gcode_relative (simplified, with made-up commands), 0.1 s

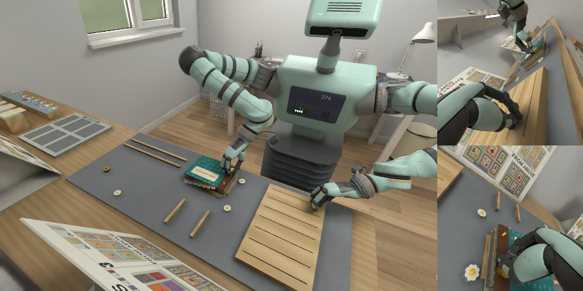R 478 -165 873, 0 1 -100, 86 -52 0, 0, tips 23 42 98, 19 49 104, 5 52 104. L 481 97 857, 24 -34 -91, -51 76 -41, 0, tips 12 -43 103, 21 -40 101, 3 -40 104. Base. Camera 957 35 1345, -72 -38 -58, -48 88 2

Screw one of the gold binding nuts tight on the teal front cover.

T1 G91 G1 X-0.2 Y0.3 Z0.1 A0.0 B0.0 C0.0 S30.4
T1 M100 (thumb) -0.9 -2.9 0.1
T2 G91 G1 X-0.2 Y0.3 Z0.1
